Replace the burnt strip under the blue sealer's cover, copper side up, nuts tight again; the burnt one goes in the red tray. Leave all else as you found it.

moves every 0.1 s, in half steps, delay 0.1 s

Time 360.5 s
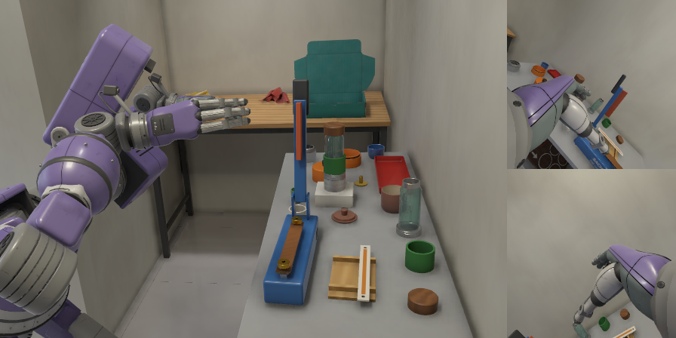C522 R479566480572517567568468434096t515488623i521606624m504606625r487607622e419592395 L469597579558529424420502440096t515512623i521394624m504394625r487393622e387650616

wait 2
Li501500500r500511501
Li502500500m501500500r500542494
Lm502500500r502564467
Li502500500r503552448
Lr503524455
Lr501503476
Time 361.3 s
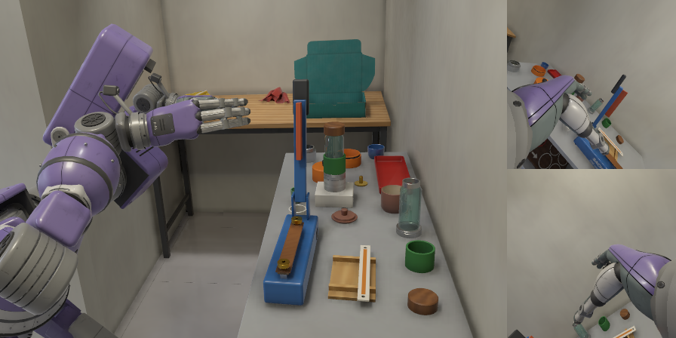C522 R479566480572517567568468434096t515488623i521606624m504606625r487607622e419593395 L469597579558529424420502440096t515512623i523395624m506394625r489457592e387650616

Lr500500492
Lr500499496
Lr500500498
Ri501500500r500489501
Ri502500500m501500500r500458494
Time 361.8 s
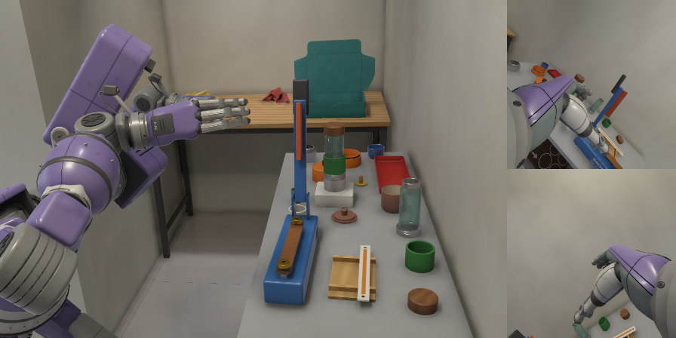C522 R479566480572517567568468434096t515488623i521606624m504606625r487606622e419593395 L469597579558529424420502440096t515512623i524395624m506394625r490460566e387650616

Rm502500500r502437467
Rm502500500r503449447
Ri501500500r502477457
Rr501496479
Rr500499493
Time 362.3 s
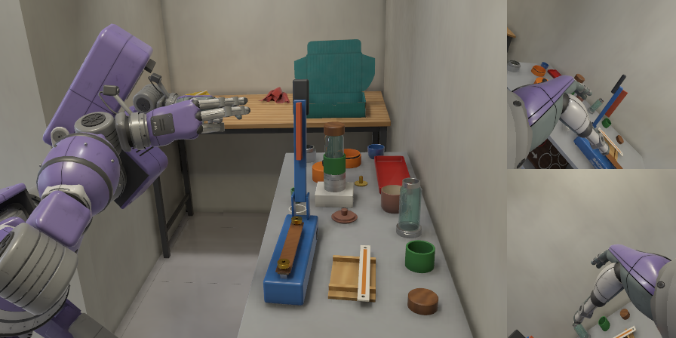C522 R479566480572517567568468434096t515488623i523605624m506606625r490540572e419593395 L469597579558529424420502440096t515512623i524395624m506394625r490460566e387650616

Rr500500495
B500501500
B500504500
Rr500500499 B501509500
B502514500
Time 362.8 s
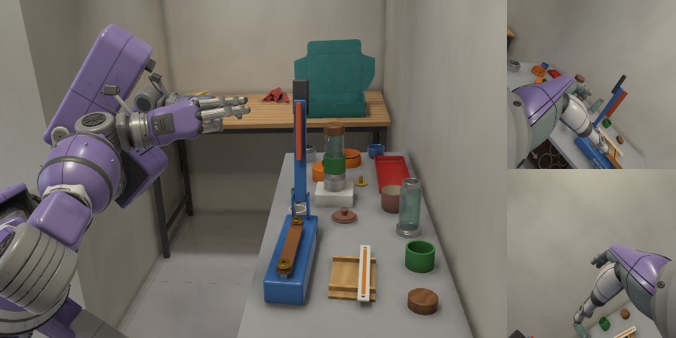C522 R479566481572517567568468434096t515488623i524605624m506606625r490540567e419593396 L470597580558529424420502440096t515512623i524395624m506394625r490460566e388650617

B502518500
B502521500
B503525499
B503528499
B503530500
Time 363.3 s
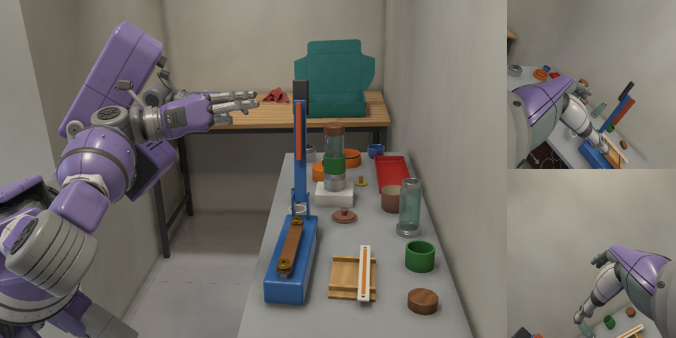C522 R484566491573517567568468434096t515488623i524605624m506606625r490540566e423593405 L474597590558529424420502440096t515512623i524395624m506394625r490460566e392650626

B503533500
B504535500
B504537500
B504537500
B504537499
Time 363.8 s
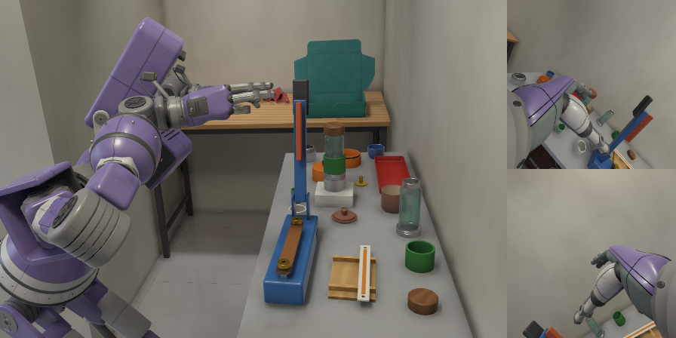C522 R492566509572517567568468434096t515488623i524605624m506606625r490540566e431593422 L482597608558529424420502440096t515512623i524395624m506394625r490460566e400650643

B504537499
B504537499
B504536500
B504534500
B504532500
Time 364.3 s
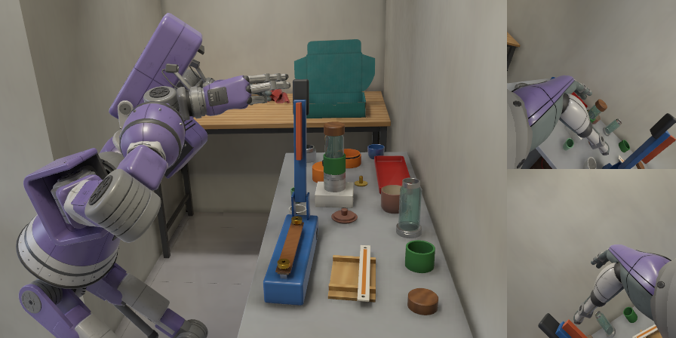C522 R500566527573517567568468434096t515488623i524605624m506606625r490540566e439593440 L491597626558529424420502440096t515512623i524395624m506394625r490460566e408650661

B503529500
B502526500
B502523499
B502519499
B502515500
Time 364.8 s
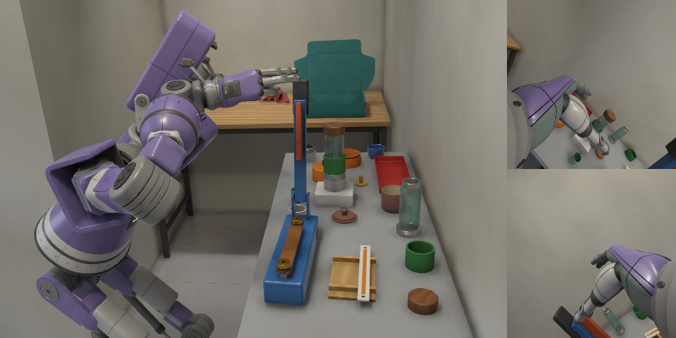C522 R506566540573517566568468434096t515488623i524605624m506606625r490540566e445593454 L497597639557529423420502440096t515512623i524395624m506394625r490460566e415650675

B502511500
B501507500
hold
hold
hold
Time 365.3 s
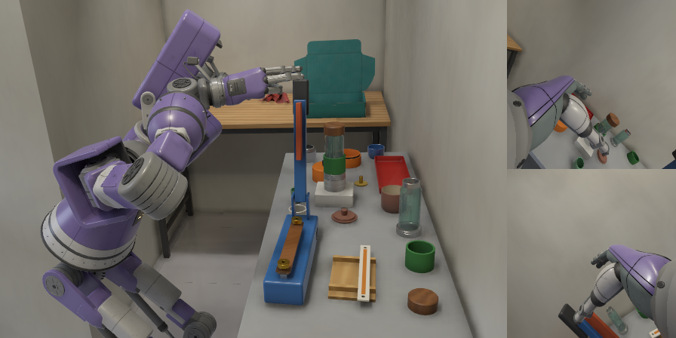C522 R508566544573517566568468434096t515488623i524605624m506606625r490540566e448592459 L499597643557529423420502440096t515512623i524395624m506394625r490460566e417650680

hold
hold
hold
R500502500
R499504502503496504500
R499510506503494508500
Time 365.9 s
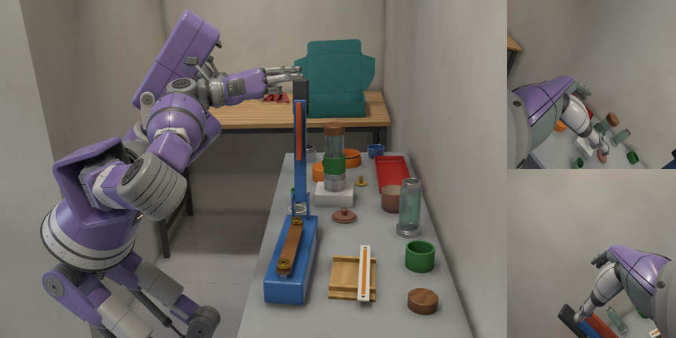C522 R508567544573517567568468434096t515488623i524605624m506606625r490540566e448593459 L499597643557529424420502440096t515512623i524395624m506394625r490460566e417650680

R498514508505492512500e494500495
R497518510508488515500e488498494
R496520512509484518500e485502490
R493524514511482522500e486506488
R487524516517480524500e482502491
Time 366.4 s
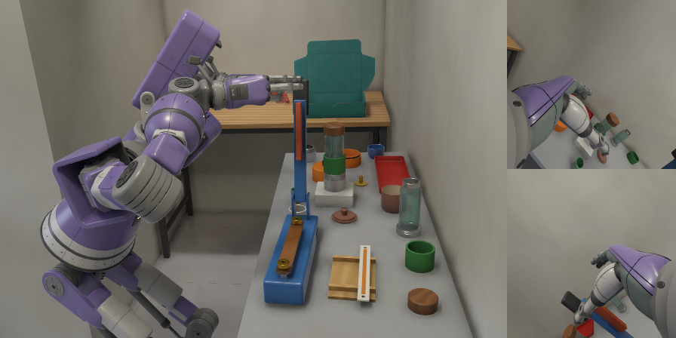C522 R507572547562522576579483441096t515488623i524605624m506606625r490540566e446593457 L499597643557529423420502440096t515512623i524395624m506394625r490460566e417650680

R483522520522478527500e482506486
R478520520525476531500e479506485
R473514522528472533500e476506485
R467506521534472535500e474506484
R461496518540472536500e472506485
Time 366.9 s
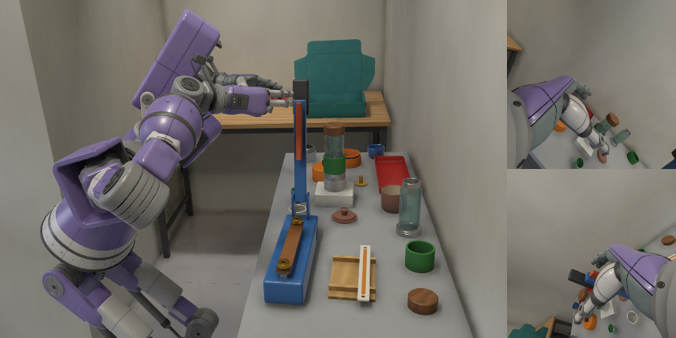C522 R500576553537516592590519461096t515488623i524605624m506606625r490540566e441594454 L499597643557529423420502440096t515512623i524395624m506394625r490460566e417650680

R458484516548472538500e470508484
R456470511553472541500e470510484
R458454503559474539500e469510486
R459440497565474540500e465510484
R458432494571474546500e471510487
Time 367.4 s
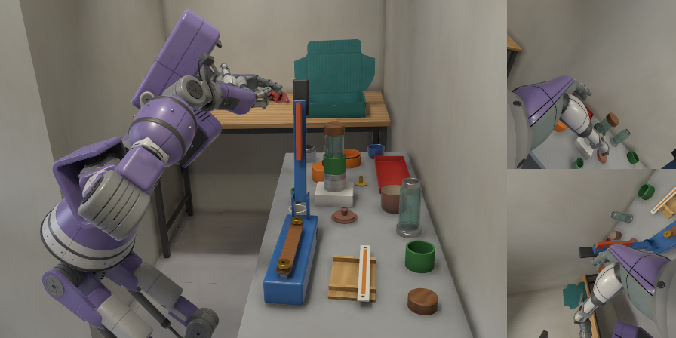C522 R488567556513477596580560504096t515488623i524605624m506606625r490540566e433596450 L499597643557529423420502440096t515512623i524395624m506394625r490460566e417650680

R457428491576472553500e476510490
R464430483578472558500e477508493
R474426471583474561500e477508493
R489428456583478561500e478506495
R505432442584480564500
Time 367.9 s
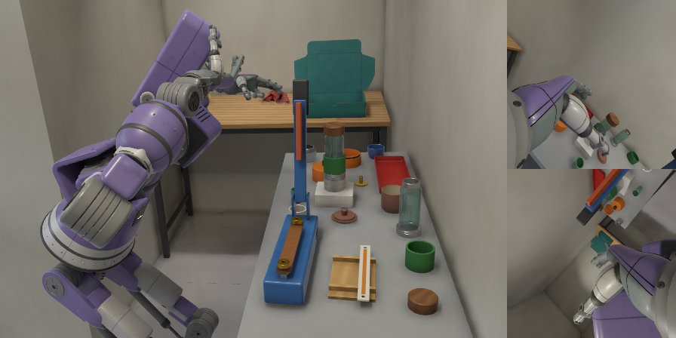C522 R479545549521424561536564568096t515488623i524605624m506606625r490540566e425598447 L499597643557529423420502440096t515512623i524395624m506394625r490460566e417650680

R522444428585482566500
R532460420584486564500e480510494
R542478414585490566500e482510495
R550500409584492568500e478510495
R551522409581496565500e478510495
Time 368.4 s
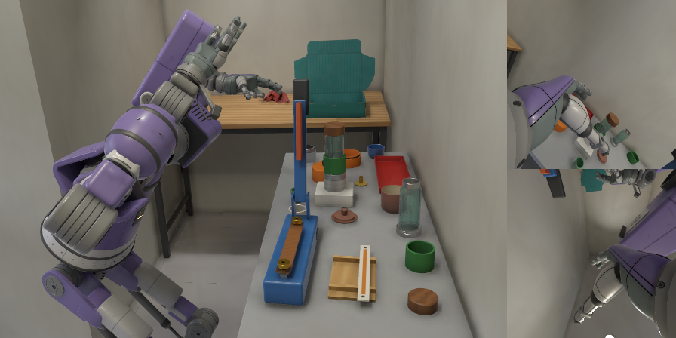C522 R489534526568427502500503600096t515488623i524605624m506606625r490540566e419600446 L499597643557529423420502440096t515512623i524395624m506394625r490460566e417650680

R550540411579500565500
R548558417577502565500
R540574424573506563500
R530586434569508563500
R518594444563510562500
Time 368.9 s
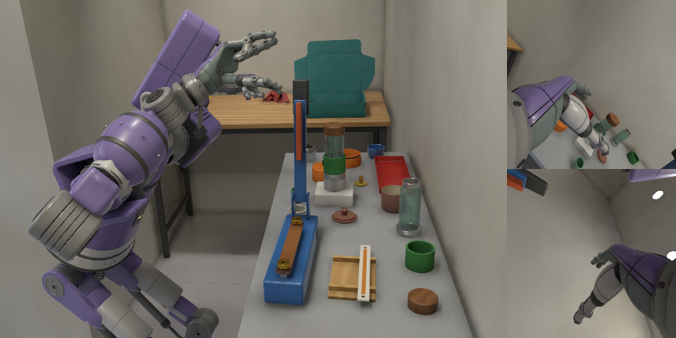C522 R502551502594491468520440578096t515488623i524605624m506606625r490540566e412602444 L499597643557529423420502440096t515512623i524395624m506394625r490460566e417650680

R508596454557512559500
R496596464553514554500
R487594473548514552500
R480592478543514552500
R474584484537512546500
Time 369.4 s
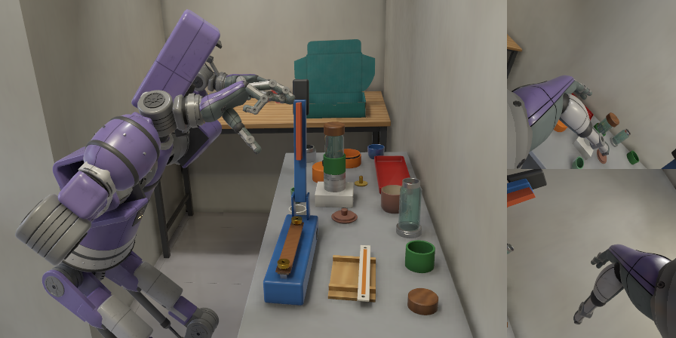C522 R501579491578554469562432538096t515488623i524605624m506606625r490540566e407604444 L499597643557529423420502440096t515512623i524395624m506394625r490460566e417650680

R470574489533512542500
R467564494527512539500
R470556498523510534500
R471546499518508530500
R473536500515508523500
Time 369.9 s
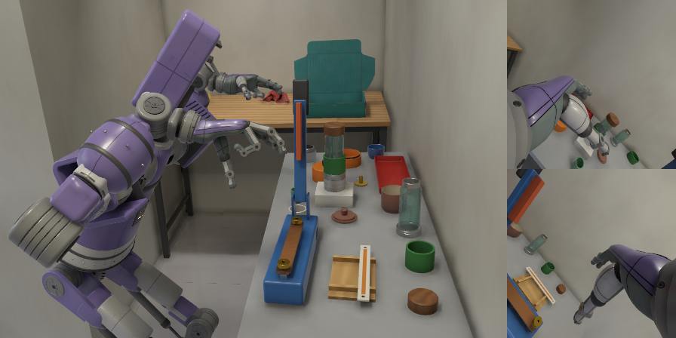C522 R492599490550584481586452515096t515488623i524605624m506606625r490540566e404605444 L499597643557529423420502440096t515512623i524395624m506394625r490460566e417650680

R479528501510506519500
R486520502507504513500
R493510501503502506500
hold
R498500499
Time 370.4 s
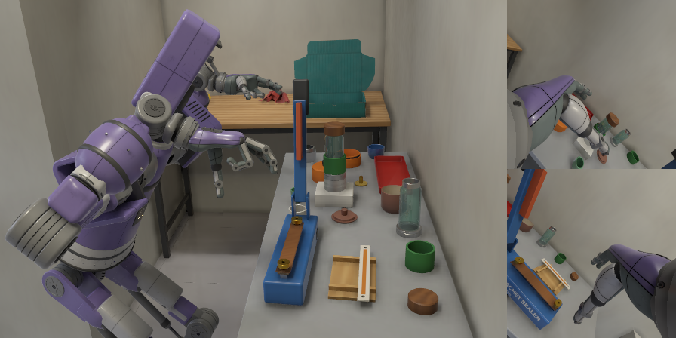C522 R487605490539591486592462508096t515488623i524605624m506606625r490540566e403605444 L499597643557529423420502440096t515512623i524395624m506394625r490460566e417650680

hold
hold
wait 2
L504500497500504500500
L508502493501508498500e520508501
L510502489499512497500e534516500
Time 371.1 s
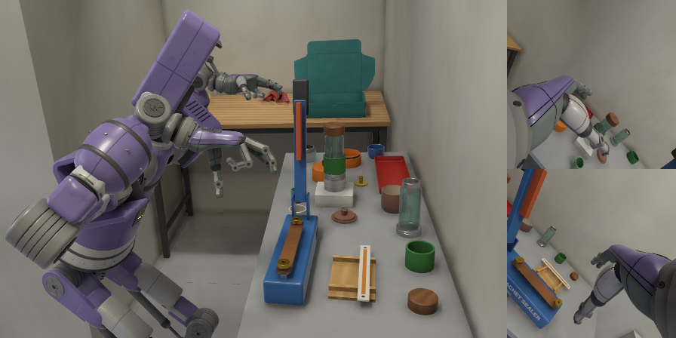C522 R487605490539591486592462508096t515488623i524605624m506606625r490540566e402605444 L499597642557529423419502441096t515512623i524395624m506394625r490460566e418650680

L514500487499518497500e543516500
L516500481502522496500e551514502
L520498474505526494500e560514502
L522496471506528492500e568512499
L523494465508532493500e575508498
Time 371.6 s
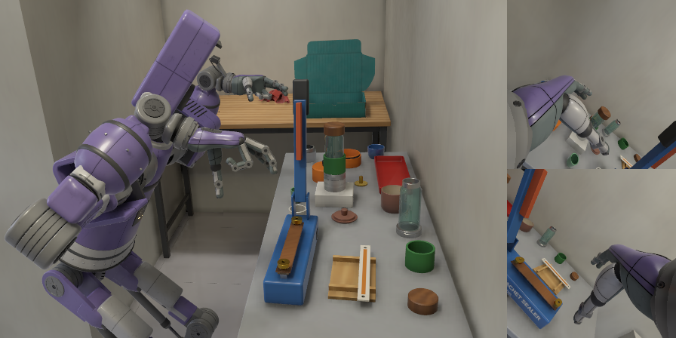C522 R487605490539591486592462508096t515488623i524605624m506606625r490540566e402605444 L503597638543529414410506457096t515512623i524395624m506394625r490460566e430654680

L519496458510536494500e579502496
L517498455512538495500e582496493
L513498453513540496500e582490493
L510496451518542496500e580480494
L504496453521542495500e579472491
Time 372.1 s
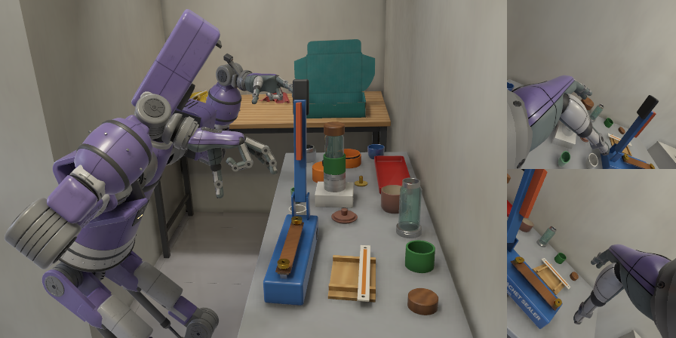C522 R487605490539591486592462508096t515488623i524605624m506606625r490540566e402605444 L507597626514536408401513491096t515512623i524395624m506394625r490460566e451654679

L500496457523540494500e572466492
L497494462526538493500e564460495
L494494468526536493500e554456496
L492494476526534493500e547454497
L491496482526530493500e539454498
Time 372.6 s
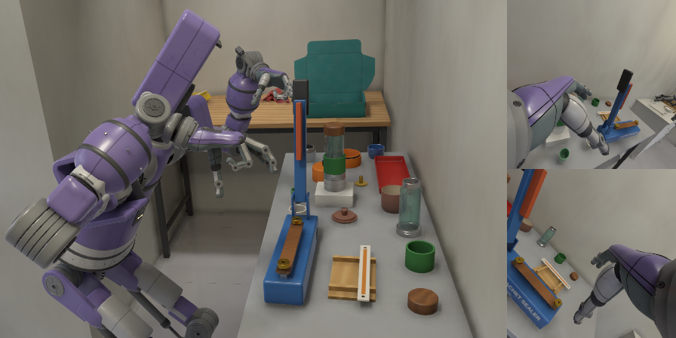C522 R487605490539591486592462508096t515488623i524605624m506606625r490540566e402605444 L505596615483556419406516531096t515512623i524395624m506394625r490460566e470644678

L490496488523528494500e533456497
L491494495523524494500e525458499
L491494500521520495500e518458500
L492496503518516496500e510466503
L495496504513514496500e508472502
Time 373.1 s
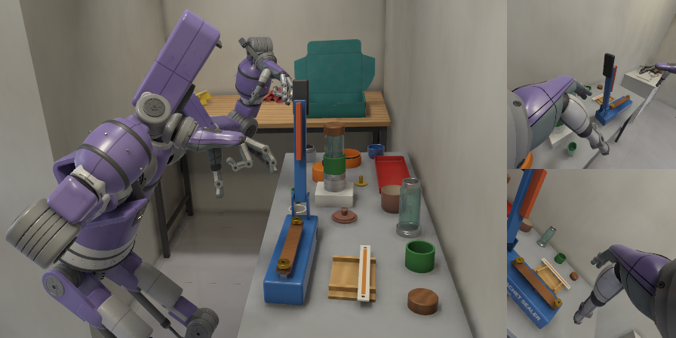C522 R487605490539591486592462508096t515488623i524605624m506606625r490540566e402605444 L502595614468574440418511556096t515512623i524395624m506394625r490460566e478632677

L495496506511512497500
L495496504507508499500e504484500
L496498503505504498500
L499500502503502499500
hold
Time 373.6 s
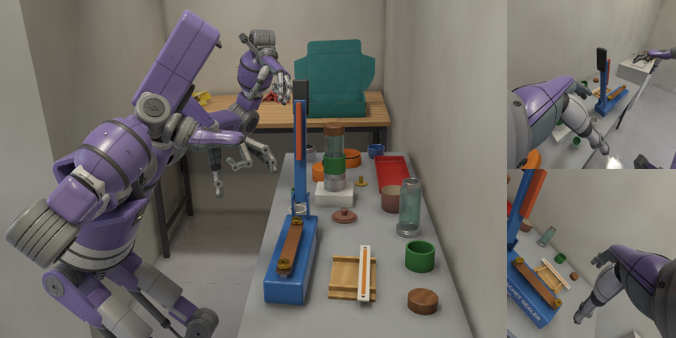C522 R487605490539591486592462508096t515488623i524605624m506606625r490540566e402605444 L501595615465580451424507565096t515512623i524395624m506394625r490460566e479626678

hold
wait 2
L499500497
L500500491503500499500e506496497
L498502486506498501500e509494496
L498504481509498500500e513490493
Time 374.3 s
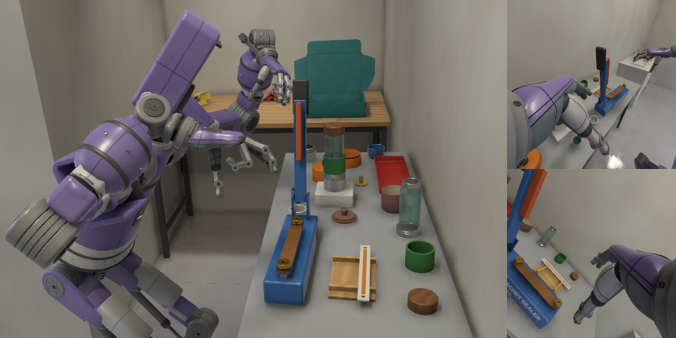C522 R487605490539591486592462508096t515488623i524605624m506606625r490540566e402605444 L501595614465581452424506565096t515512623i524395624m506394625r490460566e480626678

L497504476509498500500e516488490
L494504472512496499500e520484488
L494504468514496498500e519480490
L493504465515494497500e521472486
L492506467516492495500
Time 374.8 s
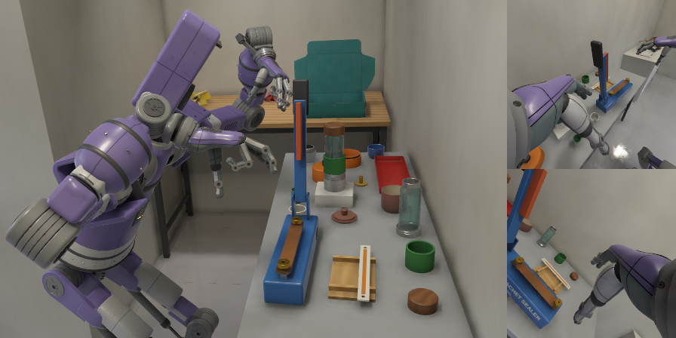C522 R487605490539591486592462508096t515488623i524605624m506606625r490540566e402605444 L500596607467586461422499563096t515512623i524395624m506394625r490460566e484622675

L491506466517492493500e518468487
L490506468517492493500e516462486
L491506470518490491500e515464488
L491506473519488490500e512458490
Re496498500 L493506478517486489500e505460491
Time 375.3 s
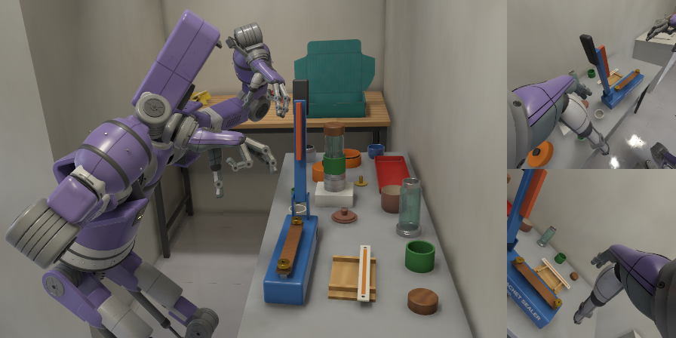C522 R487605490539591486592462508096t515488623i524605624m506606625r490540566e402605444 L498598599476593474417494555096t515512623i524395624m506394625r490460566e489613671

L494506481515486488500e502460492
L494506486513488489500e498464495
L496504491513488489500e498466495
L498504495510488489500e495470497
L498504495508490493500e497476496
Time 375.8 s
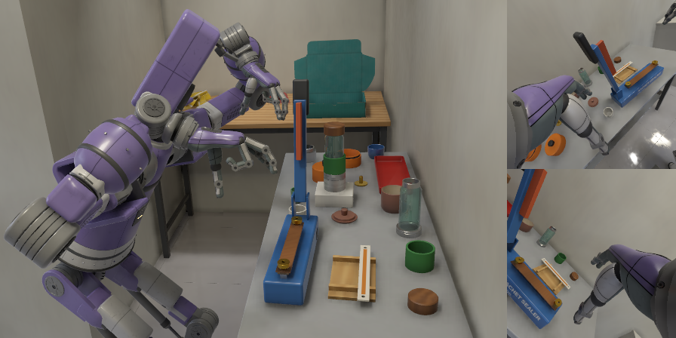C522 R487605490539591486592462508096t515488623i524605624m506606625r490540566e402605444 L497600595489598485410496543096t515512623i524395624m506394625r490460566e490602669

L499502497505492494500
L499500497505496496500e497488501
hold
hold
L500500500
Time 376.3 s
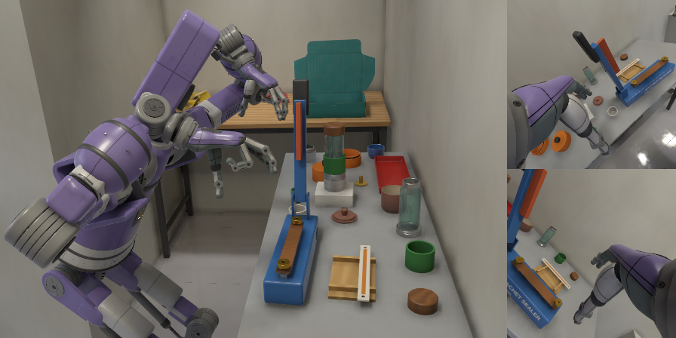C522 R487605490539591486592462508096t515488623i524605624m506606625r490540566e402605444 L497600595493599489408498539096t515512623i524395624m506394625r490460566e489598669

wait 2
B499501500
B495507500
B489515500
R499498506499500502500 B484523501
B482526501
